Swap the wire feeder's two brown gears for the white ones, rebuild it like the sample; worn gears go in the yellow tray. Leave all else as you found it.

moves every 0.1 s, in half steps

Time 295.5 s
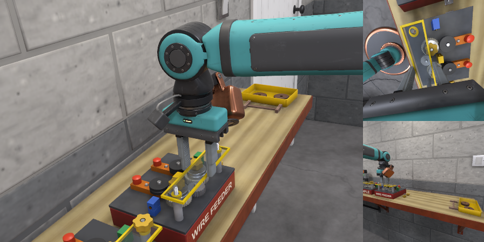C525 R500591390500600500414500551045

hold
R501500499501500501516
hold
hold
hold
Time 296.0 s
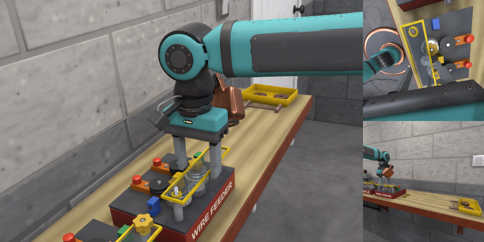C525 R499591390499600500414499551061

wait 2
R503480500500498500500
R503460506500492500500
R509436527500478500500
R516430556500460500480
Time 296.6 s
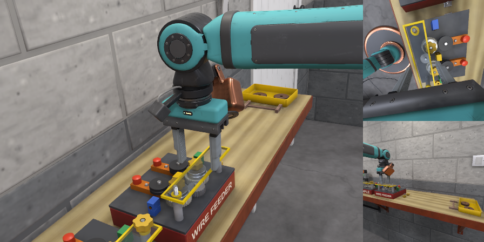C525 R500586391499600500412499547061

R527448592501440499500
R535476618501424499500
R538510630501412499500
R537532629501406499500
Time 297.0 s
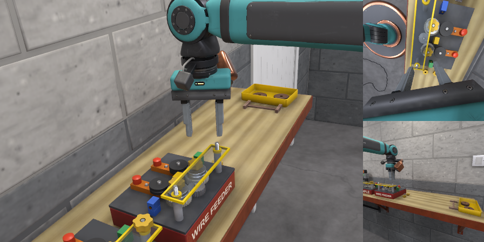C525 R505580409500600499400500508041

R533562616501404499500
R530588600501406499500
R524610573503414500500
R518618549503426500500
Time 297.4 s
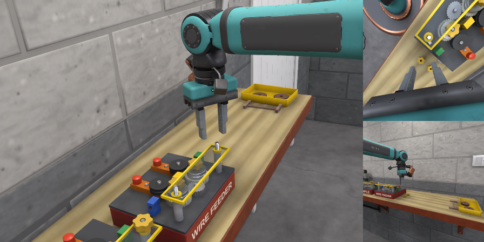C525 R510593427500600499411500454041

R510604526503446500500
R505580512503464500500
R503546503
hold
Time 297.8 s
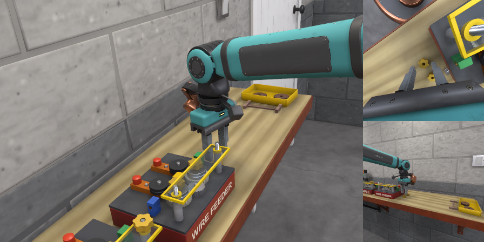C525 R511608431500600500427500432041

R501504499500498500500
hold
hold
R501512499
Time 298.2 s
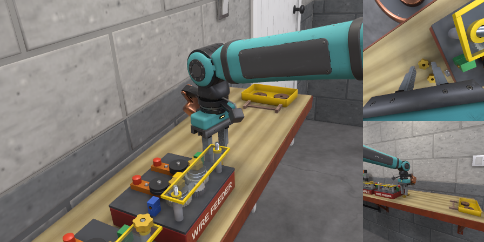C525 R511609431500600500427500431041

R501524499
R500532497
R500528497
R501518499
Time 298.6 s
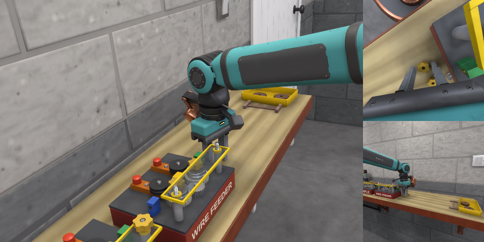C525 R511614431500600500427500431041

R501508499
hold
R501498499500500500460
hold
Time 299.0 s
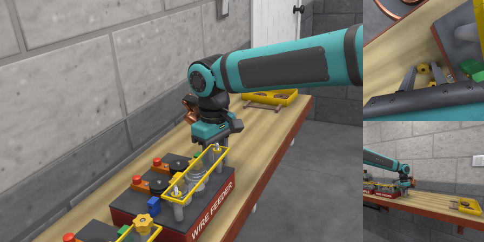C525 R511615431500600500427500431035

hold
hold
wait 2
R501478499
R501454499500494500500
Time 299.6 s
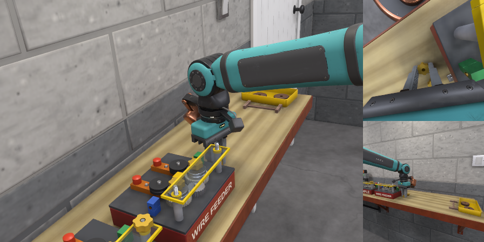C525 R511614431500600500427500431026

R500422497501462501500
R499400490500424500500
R495384480500390500500
R490380466500374500500
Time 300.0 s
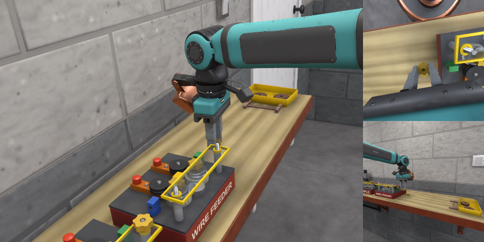C525 R510597429500600501465500406026

R482388448500366500500
R477398431500364500500
R471414415499364499500
R466428404499364499500
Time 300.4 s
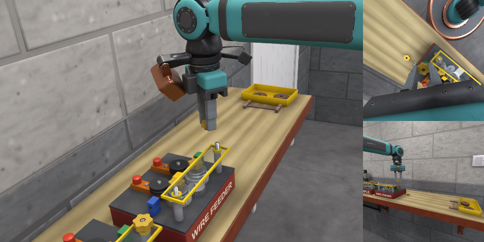C525 R506580417500600501544501410026

R461446392499362499500
R460458385497362500500
R458472381497362500500
R458482381497364500500
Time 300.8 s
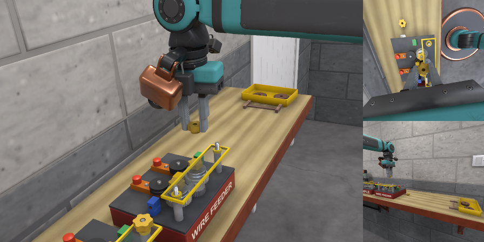C525 R498573398500600501596500472026

R457494379499364499500
R458504381499364499500
R462524391497362500500
R468540410497364500500
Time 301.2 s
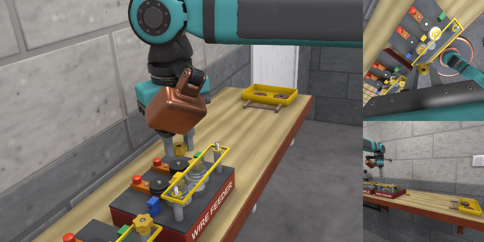C525 R491574378500600501586499551026

R480552440497374500500
R489550467500392500500
R498534489500430500500
R502516496500464500500
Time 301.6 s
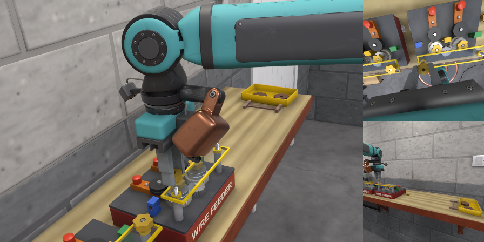C525 R489582372500600501543500590026

hold
R501498499
hold
R501498499
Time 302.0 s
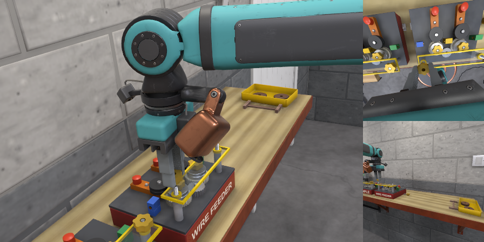C525 R489582372500600500541500591026

R501504499
R501510499
R501516499
R503516500
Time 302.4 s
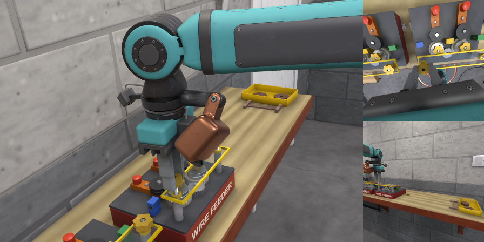C525 R489584372500600500541500591026

R503510500
hold
hold
hold
R501506499
